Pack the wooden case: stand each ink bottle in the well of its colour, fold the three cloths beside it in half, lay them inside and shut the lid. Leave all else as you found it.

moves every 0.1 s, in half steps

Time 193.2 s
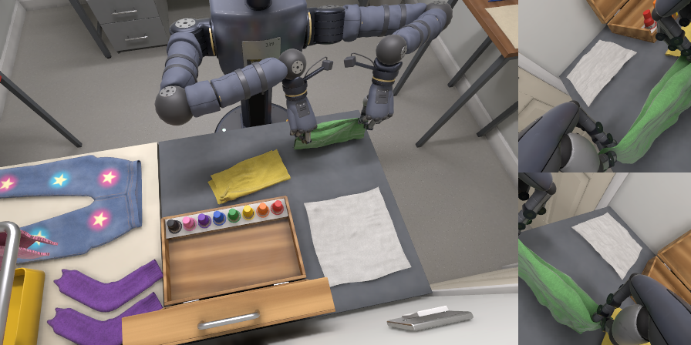C566 R529689368496599509540510409000t510548621i523547625m506564623r490543556l478542551e444643358 L577689377500599510504490599000t515467624i523454624m506449624r490457556l478458551e634656453

R505508478496500500500 L504508480496500500500
R505510478496500498500 L502508480494500499500
R504510480494500497500e494500499 L505508478494500499500
R502508480 L505508478496500500500
R502508480496500500500 L502510480496500502500
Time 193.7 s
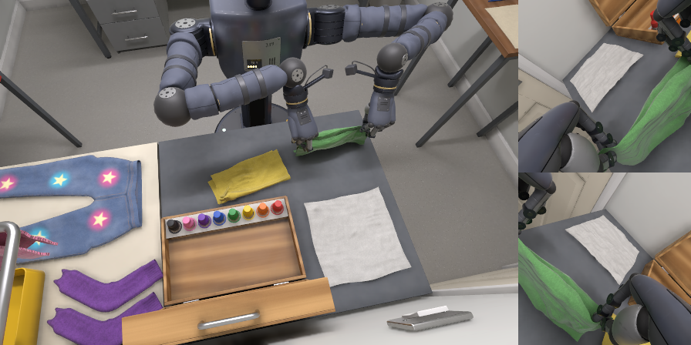C566 R530691363497600506540506408000t510548621i523547625m506564623r490543556l478542551e443644357 L579691372500600507504493600000t515467624i523454624m506449624r490457556l478458551e634656451

R504510480496500498500 L502512480494500501500
R504512480496500498500 L504512480
R502512480494500497500 L504510480496500500500
R502512480 L504512482496500500500
R502512480496500498500 L502512482494500499500
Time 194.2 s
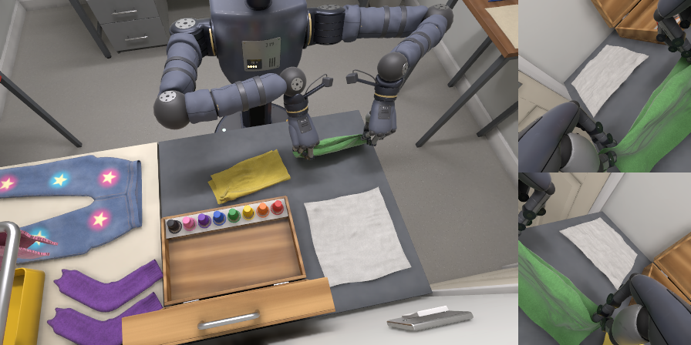C566 R531694356499600502540502408000t510548621i523547625m506564623r490543556l478542551e443646357 L580694366500600502504498600000t515467624i523454624m506449624r490457556l478458551e634657449

R502514482496500498500 L504512482494500499500
R502514482494500497500 L504514482496500502500
R502514482 L502514482496500502500
R504514482496500500500 L502514482494500499500
R504514482494500497500 L502516482494500499500
